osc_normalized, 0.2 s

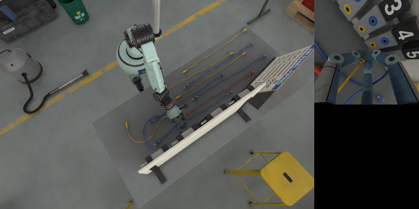R 631 -62 934, 81 9 -58, 32 -90 29, 4, tips 0 -13 146, 5 2 143, -9 9 146. Base. Camera 844 -285 2083, -35 13 -93, 54 84 -8

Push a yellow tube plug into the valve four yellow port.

[0.000, 0.000, 0.000, 0.000, 0.000, 0.000, 1.00, 0.000, 0.000, 0.000, 0.000, 0.000, 0.000, 0.000, 0.000, 0.000, 0.000, 0.000, 0.000]
